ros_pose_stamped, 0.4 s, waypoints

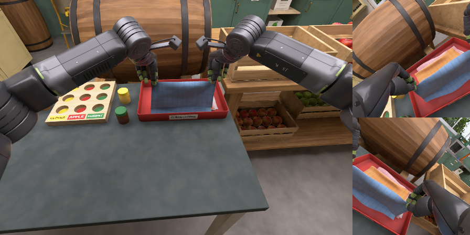R 644 -165 144, -1 5 -100, 100 6 0, 0, tips 15 39 124, 21 53 126, 4 52 125, -13 47 122, -28 49 109. L 643 46 146, 0 -6 -100, -100 3 0, 0, tips 15 -41 126, 22 -52 126, 8 -50 127, -13 -47 121, -28 -49 109. Base. Head -3 42. Camera 120 -5 512, 68 -4 -73, -5 -100 0
right_pose: {position: {x: 0.6444, y: -0.1651, z: 0.1439}, orientation: {x: -0.686, y: -0.727, z: -0.017, w: 0.021}}
right_gripper: {position: 0.0000}
right_thumb: {thumb_x: 0.0151, thumb_y: 0.0388, thumb_z: 0.1243}
right_index: {index_x: 0.0209, index_y: 0.0534, index_z: 0.1256}
right_middle: {middle_x: 0.0039, middle_y: 0.0516, middle_z: 0.1253}
right_ring: {ring_x: -0.0125, ring_y: 0.0473, ring_z: 0.1215}
right_little: {little_x: -0.0275, little_y: 0.0494, little_z: 0.1095}
left_pose: {position: {x: 0.6434, y: 0.0463, z: 0.1457}, orientation: {x: 0.698, y: -0.716, z: 0.023, w: 0.022}}
left_gripper: {position: 0.0000}
left_thumb: {thumb_x: 0.0152, thumb_y: -0.0405, thumb_z: 0.1260}
left_index: {index_x: 0.0217, index_y: -0.0524, index_z: 0.1263}
left_middle: {middle_x: 0.0081, middle_y: -0.0500, middle_z: 0.1270}
left_ring: {ring_x: -0.0127, ring_y: -0.0471, ring_z: 0.1214}
left_little: {little_x: -0.0279, little_y: -0.0488, little_z: 0.1088}
base: {forward: 0.0000, left: 0.0000, turn_left: 0.000}
head: {pan: -0.052, tilt: 0.734}

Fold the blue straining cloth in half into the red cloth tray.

right_pose: {position: {x: 0.6295, y: -0.1658, z: 0.1435}, orientation: {x: -0.687, y: -0.727, z: -0.016, w: 0.021}}
right_thumb: {thumb_x: 0.0151, thumb_y: 0.0404, thumb_z: 0.1238}
right_index: {index_x: 0.0208, index_y: 0.0523, index_z: 0.1253}
right_middle: {middle_x: 0.0036, middle_y: 0.0519, middle_z: 0.1248}
right_ring: {ring_x: -0.0125, ring_y: 0.0481, ring_z: 0.1215}
right_little: {little_x: -0.0274, little_y: 0.0493, little_z: 0.1095}
left_pose: {position: {x: 0.6319, y: 0.0471, z: 0.1446}, orientation: {x: 0.698, y: -0.716, z: 0.023, w: 0.022}}
left_thumb: {thumb_x: 0.0193, thumb_y: -0.0798, thumb_z: 0.1073}
left_index: {index_x: 0.0190, index_y: -0.0295, index_z: 0.1156}
left_middle: {middle_x: 0.0054, middle_y: -0.0382, middle_z: 0.1207}
left_ring: {ring_x: -0.0127, ring_y: -0.0473, ring_z: 0.1211}
left_little: {little_x: -0.0278, little_y: -0.0488, little_z: 0.1088}
base: {forward: 0.0000, left: -0.0001, turn_left: 0.000}
